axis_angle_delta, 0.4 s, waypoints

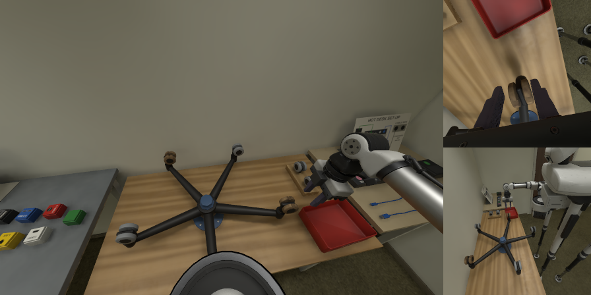R 542 -268 951, -1 14 -99, -100 -9 -1, 41. Base. Camera 254 8 1400, 75 7 -66, 9 -100 0

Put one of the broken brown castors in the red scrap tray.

position: -0.2 5.6 0.3; rotation: -0.65 -0.07 0.76 12.0; gripper: 7.9
base: -0.1 0.0 0.0
